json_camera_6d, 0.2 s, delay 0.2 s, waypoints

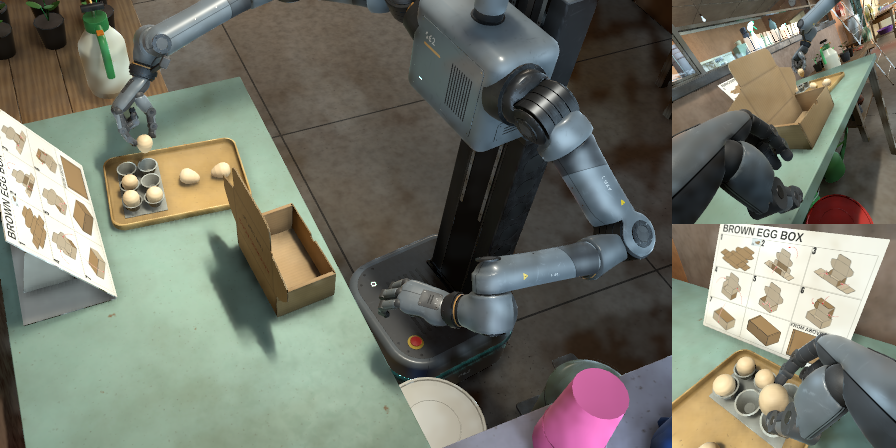R -459 -207 1694, 26 88 41, -86 40 -31, 17, tips 16 23 123, 26 69 125, 6 44 67, -13 41 60. L 133 162 1426, -28 36 89, 88 47 9, 31, tips 17 -23 124, 26 -71 125, 6 -70 124, -15 -71 121. Base. Camera 2080, 4 -64 -76
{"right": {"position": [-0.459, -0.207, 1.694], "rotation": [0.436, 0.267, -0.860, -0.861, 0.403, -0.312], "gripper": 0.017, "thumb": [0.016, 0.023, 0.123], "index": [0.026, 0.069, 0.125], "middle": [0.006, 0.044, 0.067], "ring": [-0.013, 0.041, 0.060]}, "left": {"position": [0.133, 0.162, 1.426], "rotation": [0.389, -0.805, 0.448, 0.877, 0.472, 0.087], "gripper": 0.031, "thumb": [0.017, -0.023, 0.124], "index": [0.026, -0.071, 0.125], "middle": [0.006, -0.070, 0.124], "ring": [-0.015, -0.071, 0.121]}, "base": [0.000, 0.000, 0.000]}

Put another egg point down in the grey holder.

{"right": {"position": [-0.462, -0.178, 1.729], "rotation": [0.438, 0.267, -0.858, -0.860, 0.402, -0.313], "gripper": 0.002, "thumb": [0.018, 0.027, 0.123], "index": [0.026, 0.065, 0.124], "middle": [0.006, 0.044, 0.067], "ring": [-0.013, 0.041, 0.060]}, "left": {"position": [0.133, 0.163, 1.426], "rotation": [0.397, -0.801, 0.448, 0.874, 0.478, 0.081], "gripper": 0.030, "thumb": [0.017, -0.024, 0.123], "index": [0.025, -0.070, 0.125], "middle": [0.006, -0.071, 0.124], "ring": [-0.015, -0.071, 0.121]}, "base": [0.000, 0.000, 0.000]}
